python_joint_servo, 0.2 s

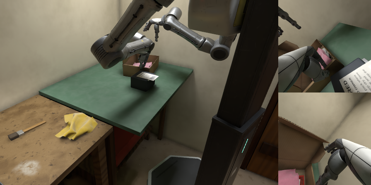R joints 11 16 -24 115 -14 -67 35, 636 -202 1056, 40 -2 -92, 92 -3 40, 104, tips 9 -10 133, 25 112 135, 7 113 136, -11 113 131. L joints 35 24 -69 99 27 -51 8, 536 -45 887, 14 5 -99, -36 93 0, 1, tips 17 -38 133, 17 -63 136, 7 -48 68, -11 -46 60. Torso joints 914. Base. Camera -305 725 1350, 65 -58 -50, -65 -76 3
right.servo_j([0.195, 0.271, -0.418, 2.015, -0.244, -1.169, 0.617])
right.gripper.move(0.104)
right.move_thumb(0.009, -0.010, 0.133)
right.move_index(0.025, 0.112, 0.135)
right.move_middle(0.007, 0.113, 0.136)
right.move_ring(-0.011, 0.113, 0.131)
left.servo_j([0.608, 0.425, -1.203, 1.732, 0.477, -0.892, 0.141])
left.gripper.move(0.001)
left.move_thumb(0.017, -0.038, 0.133)
left.move_index(0.017, -0.063, 0.136)
left.move_middle(0.007, -0.048, 0.068)
left.move_ring(-0.011, -0.046, 0.060)
torso.move(0.914)
base.move(0.000, 0.000, 0.000)

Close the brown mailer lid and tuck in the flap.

right.servo_j([0.232, 0.304, -0.418, 2.078, -0.134, -1.263, 0.565])
right.gripper.move(0.103)
right.move_thumb(0.009, -0.009, 0.133)
left.servo_j([0.610, 0.428, -1.202, 1.736, 0.480, -0.895, 0.142])
left.gripper.move(0.014)
left.move_thumb(0.015, -0.028, 0.134)
left.move_index(0.016, -0.073, 0.135)
left.move_middle(0.007, -0.047, 0.072)
left.move_ring(-0.011, -0.043, 0.067)
